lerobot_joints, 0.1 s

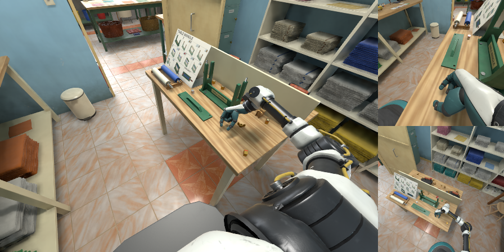R joints 8 63 86 95 -74 1, 414 -450 53, -26 54 -80, 96 12 -24, 17, tips 15 24 124, 15 70 126, 6 43 74, -10 40 66, -21 39 60. Torso joints 354. Base. Head -29 47. Camera 76 -44 613, 57 -32 -75, -48 -88 1
{"j1.pos": 7.8, "j2.pos": 62.6, "j3.pos": 85.5, "j4.pos": 95.1, "j5.pos": -73.7, "j6.pos": 0.9, "grip.pos": 18, "thumb_x.pos": 14.9, "thumb_y.pos": 24.2, "thumb_z.pos": 124.3, "index_x.pos": 15.1, "index_y.pos": 69.7, "index_z.pos": 125.5, "middle_x.pos": 6.4, "middle_y.pos": 43.4, "middle_z.pos": 74.0, "ring_x.pos": -9.8, "ring_y.pos": 40.1, "ring_z.pos": 66.0, "little_x.pos": -20.9, "little_y.pos": 39.4, "little_z.pos": 59.9, "t1.pos": 354.2, "forward.pos": 0.0, "left.pos": 0.0, "turn_left.pos": 0.0, "pan.pos": -28.6, "tilt.pos": 47.1}

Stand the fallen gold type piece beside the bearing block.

{"j1.pos": 8.5, "j2.pos": 63.8, "j3.pos": 79.6, "j4.pos": 103.7, "j5.pos": -79.9, "j6.pos": -13.1, "grip.pos": 18, "thumb_x.pos": 14.7, "thumb_y.pos": 24.3, "thumb_z.pos": 124.3, "index_x.pos": 15.0, "index_y.pos": 69.3, "index_z.pos": 125.5, "middle_x.pos": 6.2, "middle_y.pos": 44.0, "middle_z.pos": 73.7, "ring_x.pos": -9.8, "ring_y.pos": 40.0, "ring_z.pos": 65.9, "little_x.pos": -20.7, "little_y.pos": 39.4, "little_z.pos": 60.0, "t1.pos": 354.2, "forward.pos": 0.0, "left.pos": 0.0, "turn_left.pos": 0.0, "pan.pos": -28.5, "tilt.pos": 47.1}
